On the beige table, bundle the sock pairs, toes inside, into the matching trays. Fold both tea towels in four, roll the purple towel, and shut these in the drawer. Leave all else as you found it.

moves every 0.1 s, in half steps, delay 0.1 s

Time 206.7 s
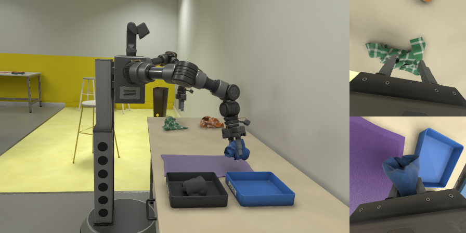C512 R577612560520594471553465423029e510522566 L516605784500600500522500403059e491510833

R530512398491492493500e500522498
R528512404493492493500
R519506435494496496500
R510502473
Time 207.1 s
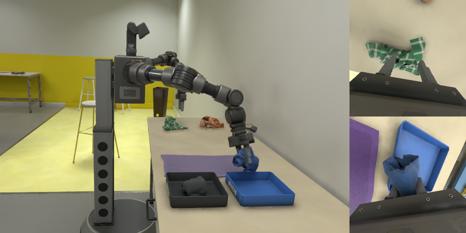C512 R583614540525591468555459427029e510526565 L516605784500600500522500403059e491510833

hold
hold
hold
hold
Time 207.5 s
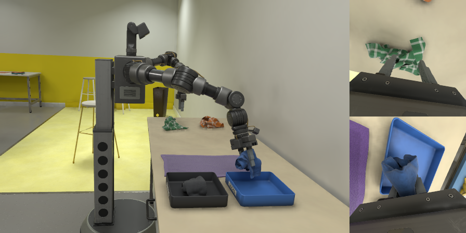C512 R584615537526591467556458428029e510527566 L516605784500600500522500403059e491510833

hold
hold
hold
hold
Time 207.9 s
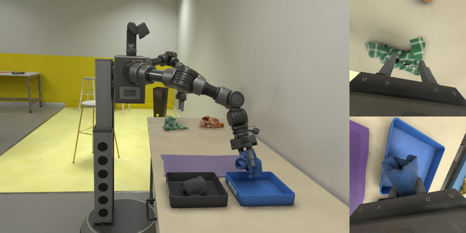C512 R584615537526591467555458428029e510527566 L516605784500600500522500403059e491510833

hold
hold
hold
hold
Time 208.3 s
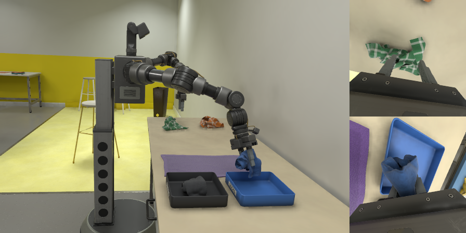C512 R584615537526591467555458428029e510527566 L516605784500600500522500403059e491510833

hold
hold
hold
hold
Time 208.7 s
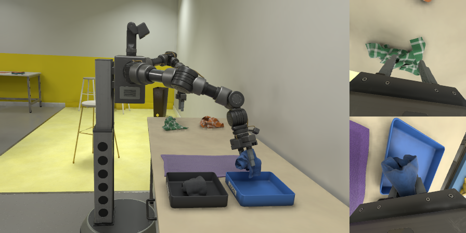C512 R584615537526591467555458428029e510527566 L516605784500600500522500403059e491510833

hold
hold
hold
hold
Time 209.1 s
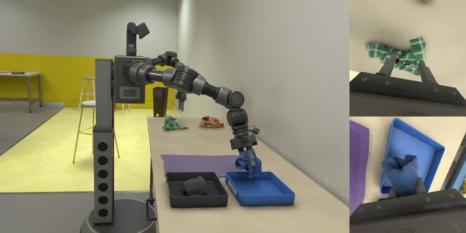C512 R584615537526591467555458428029e510527566 L516605784500600500522500403059e491510833

hold
hold
hold
hold
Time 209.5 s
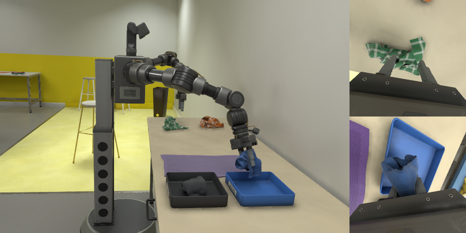C512 R584615537526591467555458428029e510527566 L516605784500600500522500403059e491510833

hold
hold
hold
hold
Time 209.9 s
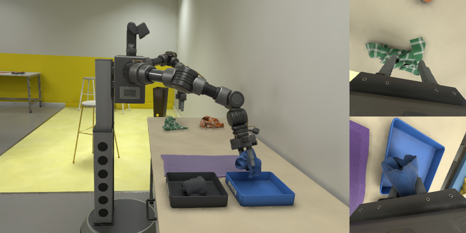C512 R584615537526591467555458428029e510527566 L516605784500600500522500403059e491510833

hold
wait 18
R505518486
R512536473
R515548465
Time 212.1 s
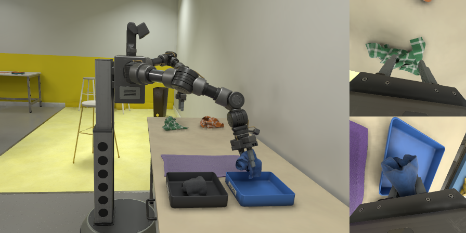C512 R585617535526591467555458428029e511528566 L516605784500600500522500403059e491510833

R517544467
R514540471
R512536477
R509532483
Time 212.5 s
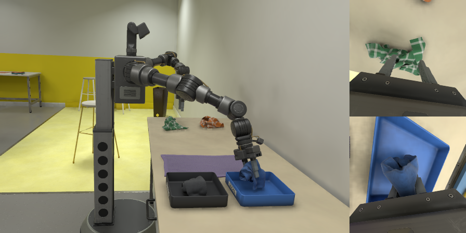C512 R588625529526591467555458428029e516536573 L516605784500600500522500403059e491510833

R509532485
R507530487
R507528489
R507522491
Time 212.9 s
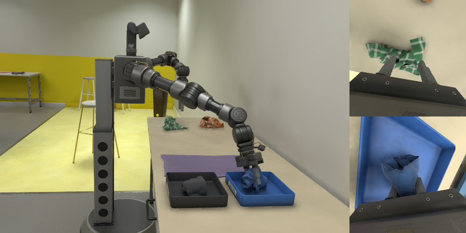C512 R589632526526591467555458428029e521546581 L516605784500600500522500403059e491510833

R506518496500500500515
R502508498
R500500500500500500526e497494492
R500494498e499482488
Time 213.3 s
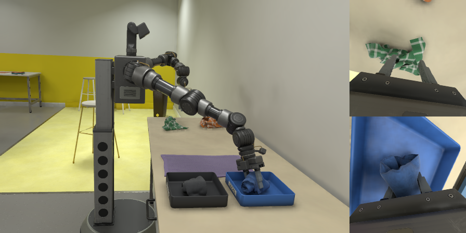C512 R590634525526591467556458428051e522556587 L516605784500600500522500403059e491510833

R500496500500498500514e499486490
R502494500
R498496500500500500515
hold
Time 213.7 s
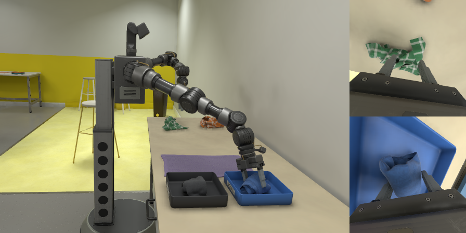C512 R591633525526591467556458429078e522553586 L516605784500600500522500403059e491510833

R498496500
R496484504
R491466509500500500503
R489454515502500502500
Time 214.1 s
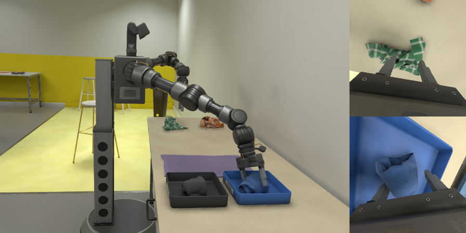C512 R590631526526591467556458428089e522549583 L516605784500600500522500403059e491510833

R487450517
R487454517502500502500
R487456515502500502503
R487458515504500502500
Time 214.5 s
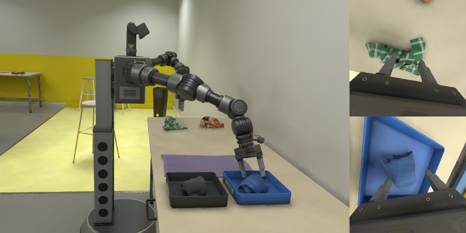C512 R587622529525591468556459428092e517536574 L516605784500600500522500403059e491510833

R487460513
R491472509
hold
hold
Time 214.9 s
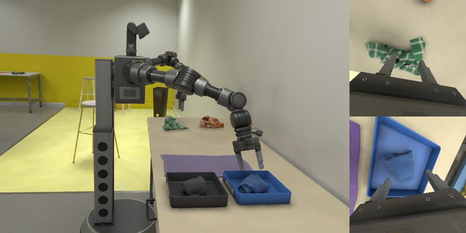C512 R585615531524592469556461427092e514529569 L516605784500600500522500403059e491510833

hold
hold
hold
hold
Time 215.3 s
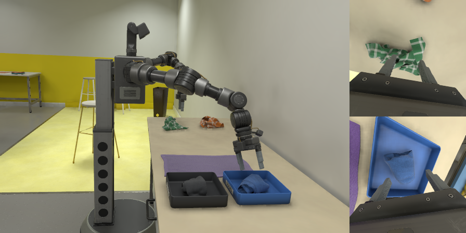C512 R586615531524592469556461427092e514529569 L516605784500600500522500403059e491510833

hold
hold
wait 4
R494488528504502502495 L487498517500502500500
R488478553508504505491 L475498534500502500496
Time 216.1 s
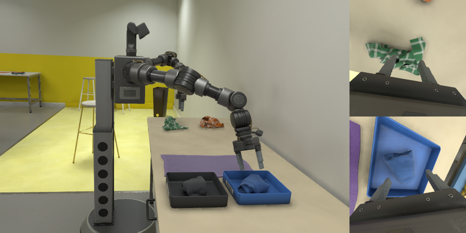C512 R585615531524592469556461427092e514529569 L516605784500600500522500403059e491510833

R482470571509504507500 L466496545500502500500
R478468574509506507496 L466496547500502500494
R478472574509506507500 L466496545500504500500
R480478575509506507495 L470496544
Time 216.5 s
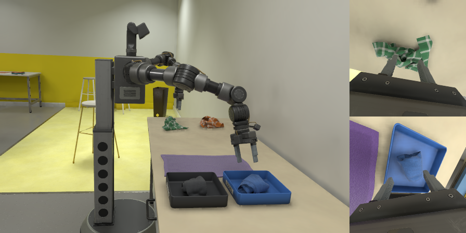C512 R582611543520594473556467424079e512524567 L510605791500600500521500402053e483511839

R480482577509504509500 L468496544500502500500
R479482581509504507496 L468496546500502500497
R475484582509506507500 L468496548
R475488582509506507497 L468496546500504500500
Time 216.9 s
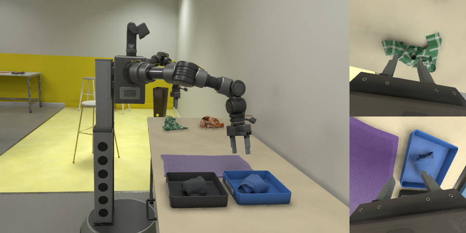C512 R579607558515597479554474420070e511520567 L504604800500600500519500402050e473512846

R475494586509502507500 L468496546e444502526
R477498588507498507497 L468496544500502500495
R475498590508496505500 L468496546500502500500
R475498592506496504500e509490511 L466496545
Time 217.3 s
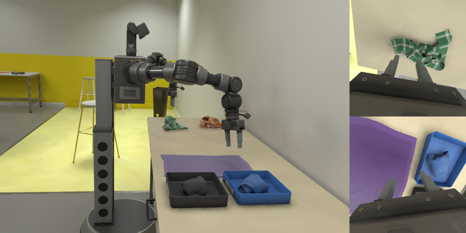C512 R574605574511598484554480418064e512519568 L498603809500600500518500402045e461513852

R472498596506496504500e516480519 L466496545500504500500
R472498600506496504495e522470528 L466496543502504500496
R470498602508496505500 L468498546
R468498602508496505497 L468498546
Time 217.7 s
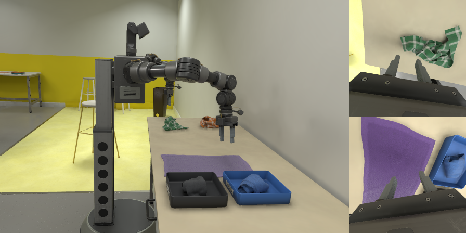C512 R568605593509599487556485419059e515516571 L492602817500600500515500401041e449516856

R470498604508496505500e527482536 L468496546500502500500
R468498604506496504497e532476547 L471494542
R467498606506496504500 L480498528
R467500606506496504497
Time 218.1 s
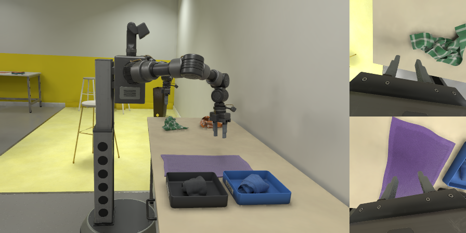C512 R562604613506599492559490420053e520512578 L485602826500600500514500401041e437520858

R469500606508496505500
R469500606508496505500
R468500604506496504500
R467498606506496504495
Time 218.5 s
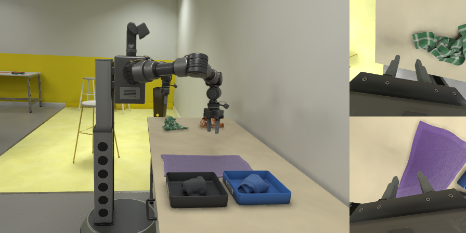C512 R556604633504600496561494421050e526512588 L485602827500600500514500401041e435521858

R467500606506494504500e533498567
R470500598506496504500e529496567
R481500565
R492500525502500502500
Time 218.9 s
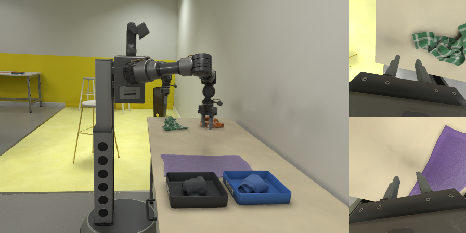C512 R549604654501600499564499423045e532511601 L484602828500600500514500401041e435521858

hold
R500500496
hold
hold
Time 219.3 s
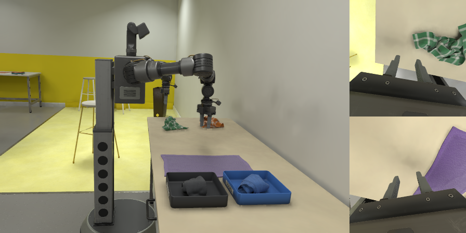C512 R548604657500600500564500423045e533511603 L484602827500600500514500401041e435521858

R491500539504498494500
R482502579509498489500
R474502604513498487500
R473504606513498487497
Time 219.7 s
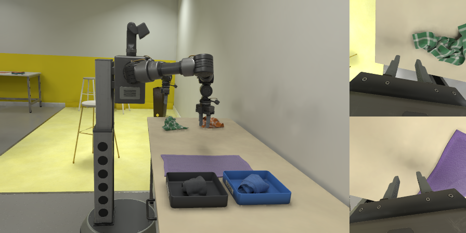C512 R547604663503600503564500424045e535512607 L485602827500600500514500401041e435521858

R473504606513498485500
R472508604513498485500e516508580
R474508604513498487500
R474510604513498487500
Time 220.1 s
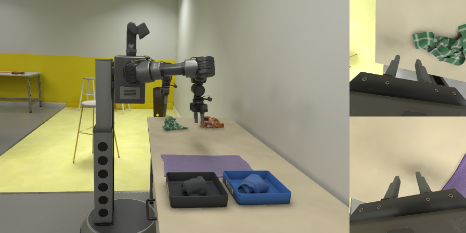C512 R542605684513599511565500424042e538514621 L485602827500600500514500401041e435521858

R473510606513500487500
R471514606513500485500
R474514604513498485500
R474514604513498485497
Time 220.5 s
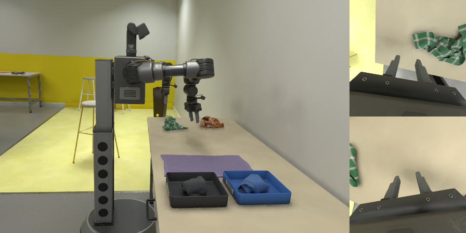C512 R536608705521596519566501425042e540518638 L485602827500600500514500401041e435521858

R474514604513498487500
R472514604513498485500e482518599
R472516604513498485500
R472516604513498485500
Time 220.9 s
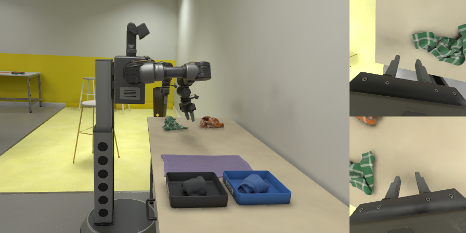C512 R531611725530591528567501426039e538523657 L485602827500600500514500401041e435521858

R471518606513498487500
R474518604513498487500
R474518604513498485500
R474520600511500485500
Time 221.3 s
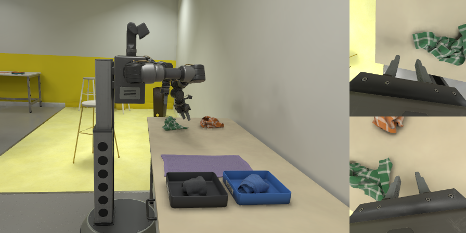C512 R525614746537586536568501426039e531528675 L484602828500600500514500401041e435521858

R481522581509500489500e468554554
R491526557509500491497e476566526
R501528540507500493500e485572507
R503530538506500495500e483564507
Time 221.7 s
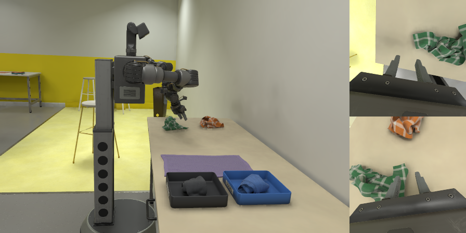C512 R521618762544580541568500427037e524538687 L484602828500600500514500401041e435521858

R501530538506500495500e484560505 L500498498
R499528542506500495500e481556507
R497528542506498494500e479552506
R499526538504498494500e479546506
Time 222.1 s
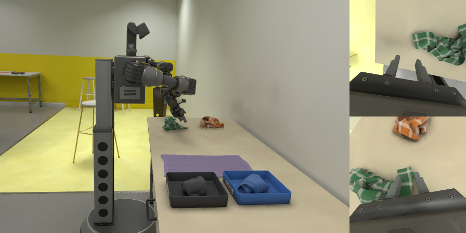C512 R522624770547577544568501427036e521550689 L484602827500600500514500401041e435521858

R500518522e486530505
R499508508502500498500
R500500502
hold
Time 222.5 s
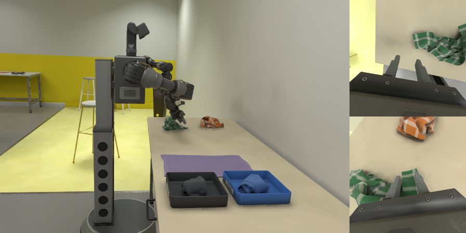C512 R521628775549575546568500427036e518556690 L484602827500600500514500401041e435521858

hold
Re499518490
Re494552475
Re489578463
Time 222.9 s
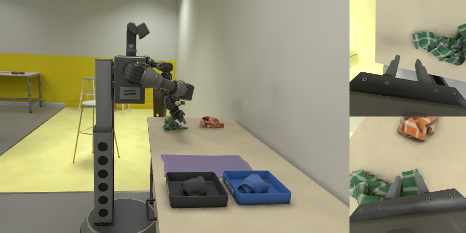C512 R521628776549574546568500427036e518557689 L484602828500600500514500401041e435521858

Re481586462
Re475584464
R498500500e469580467
Re466576469
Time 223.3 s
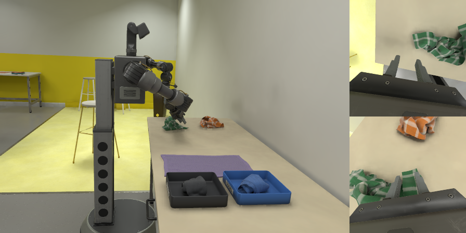C512 R521628776548575546568500427036e514572683 L485602827500600500514500401041e435521858

Re464568471
Re464560475
Re464552477
R506506504e471538486
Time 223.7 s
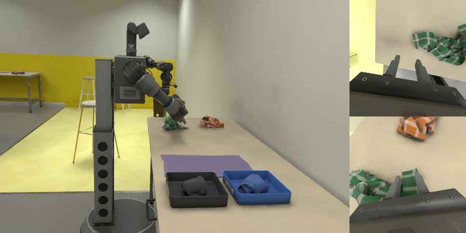C512 R521628776548575546568501427036e507586677 L484602827500600500514500401041e435521858

R517522515500502498500e490508503
R522530522e507484519
R515520517e516470519
Re521468514
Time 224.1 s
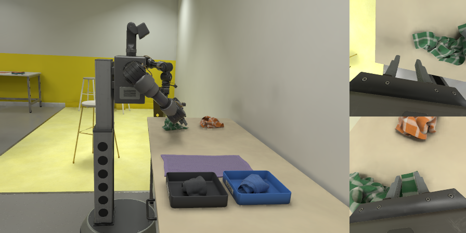C512 R524632778549574545567500426036e504589677 L484602827500600500514500401041e435521858

Re525464514
R502504500500502500497e521466516
R507514507
R511524511500504500500
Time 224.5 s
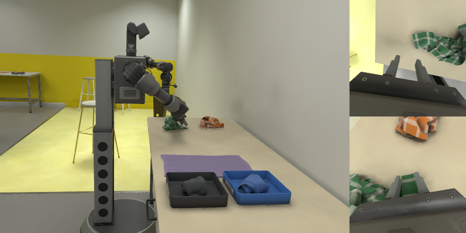C512 R525633779550574545567500426034e508583680 L484602827500600500514500401041e435521858

R507524509
R502518502
R498512498
R500508498500500500496
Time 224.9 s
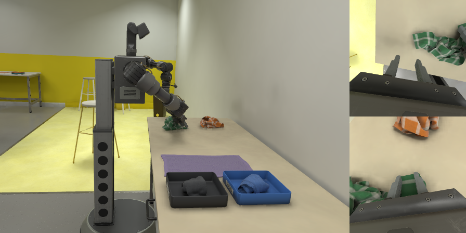C512 R526637780551574544566500425033e508581682 L484602828500600500514500401041e435521858

R502506496
R504506496500500502496
R504506494
R504506494500500502496
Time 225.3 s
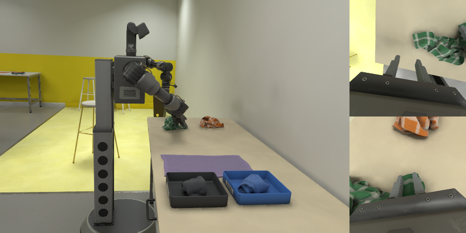C512 R526637780551574545566500425025e508581682 L484602827500600500514500401041e435521858

R504506494
R504506494500500500496
R506506495
R506506495498500502496
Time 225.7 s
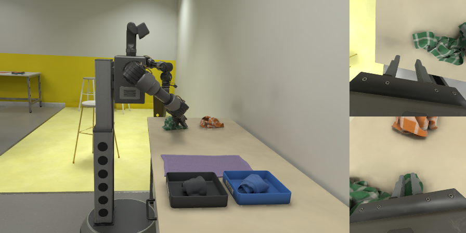C512 R527637779551574545566500425017e509581681 L484602827500600500514500401041e435521858

R506506495498500502500
R505506492500500502493
R507506491500500500493
R507506493500500500495
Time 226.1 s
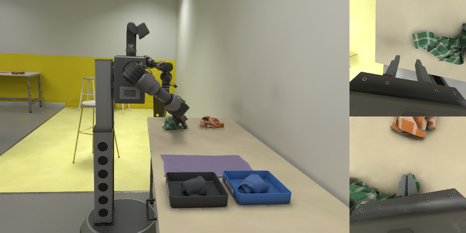C512 R527637779550574545566500425003e509581681 L484602827500600500514500401041e435521858

hold
hold
R502506496
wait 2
R505496490
R505486484
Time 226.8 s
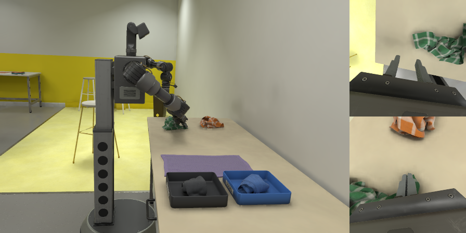C512 R528637778551574545566500425002e510581680 L484602827500600500514500401041e435521858

R508474481
R505470482
R506468480
R503470482
